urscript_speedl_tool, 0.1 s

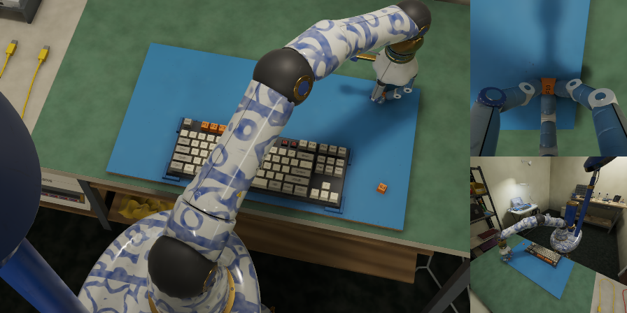R 292 1247 795, -1 100 0, 69 1 72, 9, tips 0 -17 147, 13 8 146, -6 3 146. Base. Camera 2132, -3 89 46, 100 3 0

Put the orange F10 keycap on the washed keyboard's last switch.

speedl(in_tool([0.007, -0.017, -0.034, 0.00, 0.00, 0.26]), a=5)
rq_move(255)
set_thumb([0.000, 0.000, 0.000])
set_index([0.000, 0.000, 0.000])
set_middle([0.000, 0.000, 0.000])
set_base([0.000, 0.000, 0.00])
